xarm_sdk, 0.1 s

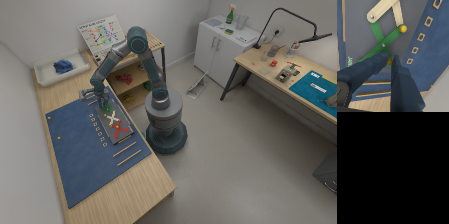R 461 -169 915, 30 -2 -95, 95 -1 30, 13. Base. Camera 406 668 1778, -31 -46 -83, -81 59 -2
arm.set_servo_cartesian([461.5, -169.1, 914.5, 162.5, 0.7, 89.2])
arm.set_gripper_position(121)
base.move(0.0, 0.0, 0.0)

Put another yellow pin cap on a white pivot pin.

arm.set_servo_cartesian([447.7, -145.3, 916.4, 162.9, 0.2, 89.3])
arm.set_gripper_position(86)
base.move(0.1, 0.0, 0.0)
